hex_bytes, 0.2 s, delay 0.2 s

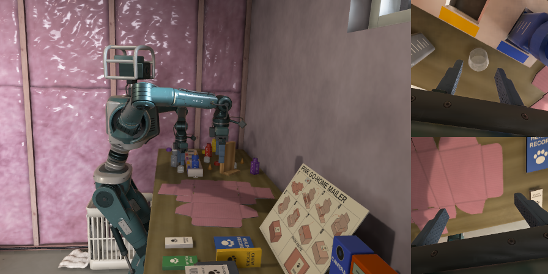R 69 343 1271, 0 100 0, 6 0 -100, 110. L -124 540 1844, 0 100 -1, 36 -1 -93, 54. Base. Camera 1424, 1 21 98, 100 -4 0

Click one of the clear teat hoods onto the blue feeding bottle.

80080080080080080000080D7F389181B7F57FD81B800800800
